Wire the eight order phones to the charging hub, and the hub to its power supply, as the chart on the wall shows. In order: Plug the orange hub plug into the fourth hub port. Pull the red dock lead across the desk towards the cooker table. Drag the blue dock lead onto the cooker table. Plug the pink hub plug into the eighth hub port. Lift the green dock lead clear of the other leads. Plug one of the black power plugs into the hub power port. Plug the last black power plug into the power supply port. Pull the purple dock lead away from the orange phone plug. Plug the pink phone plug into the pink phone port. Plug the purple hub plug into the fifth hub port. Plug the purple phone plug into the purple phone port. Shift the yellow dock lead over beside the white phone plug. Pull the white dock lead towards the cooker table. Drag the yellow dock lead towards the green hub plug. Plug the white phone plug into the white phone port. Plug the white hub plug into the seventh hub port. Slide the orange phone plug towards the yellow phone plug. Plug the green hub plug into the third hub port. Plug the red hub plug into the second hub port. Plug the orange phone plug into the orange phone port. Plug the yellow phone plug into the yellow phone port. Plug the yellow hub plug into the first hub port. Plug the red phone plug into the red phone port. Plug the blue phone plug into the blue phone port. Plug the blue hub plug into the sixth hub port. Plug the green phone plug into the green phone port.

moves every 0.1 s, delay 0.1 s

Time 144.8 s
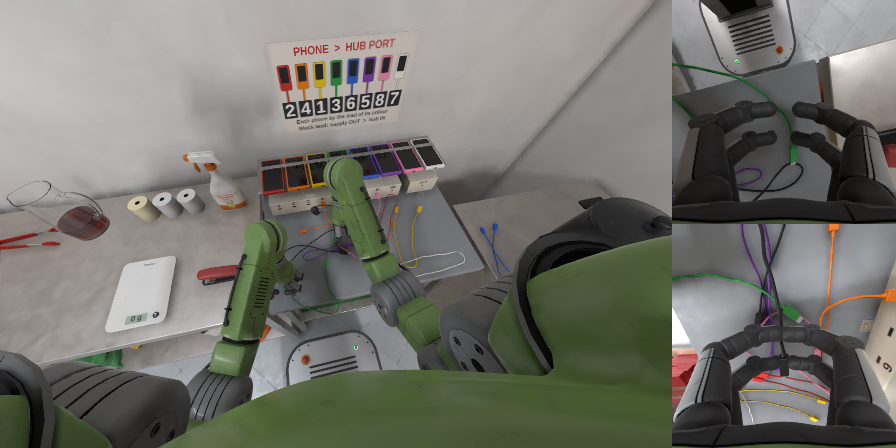C558 R507663347500600499482501598000t520494629i518504628m482511629r482489630e537627280 L463674299499598483400499505015t518515631i518485630m482485631r482515631e452622234

L536500513500498499500e506499521
L541500514500498499500
L542500515501498500500
L539500515501498499500
L536500514500498499500
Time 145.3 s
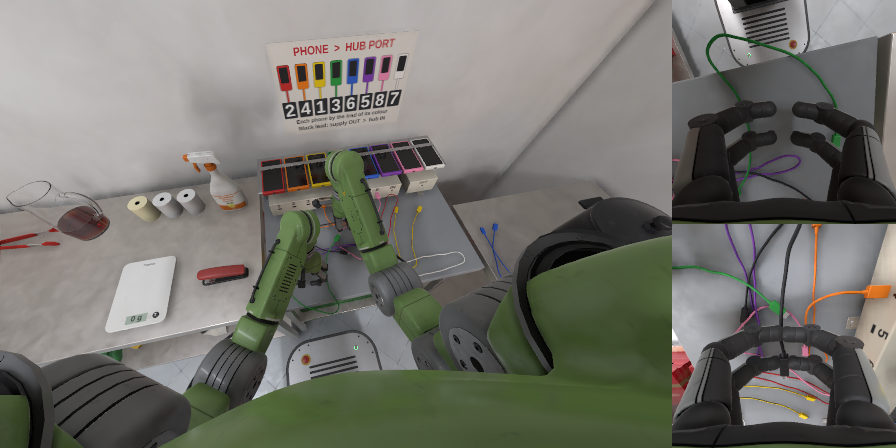C558 R507662351500600500480500598000t520494629i518504628m482511629r482489630e535626285 L482675307498598483400499502015t518515631i518485631m482485631r482515631e455623245

L523500509
L509499503
hold
hold
hold
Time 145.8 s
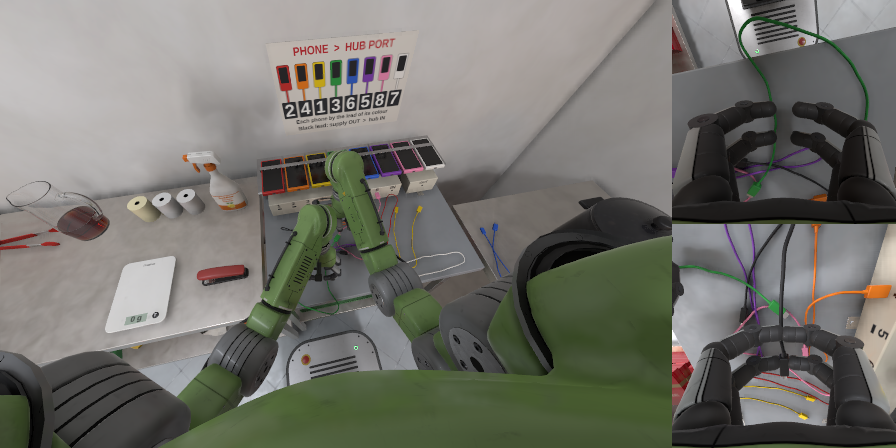C558 R507662351500600500480500598000t520494629i518504628m482511629r482489630e535626284 L490675310499598482400499500015t518515631i518485631m482485631r482515631e459624251

hold
hold
hold
hold
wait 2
L500500499
